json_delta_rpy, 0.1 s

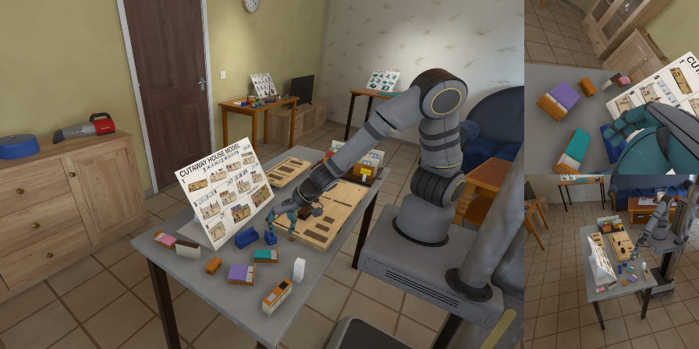R 405 219 117, 0 -1 -100, 91 41 0, 40, tips 12 13 104, 20 65 105, 5 66 105. Base. Camera 89 784 637, 51 -73 -46, -81 -58 2

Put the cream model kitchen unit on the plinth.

{"arm": {"position": {"x": -10.4, "y": 18.4, "z": -0.6}, "rotation": {"roll": 0.0, "pitch": -0.2, "yaw": -3.8}}}
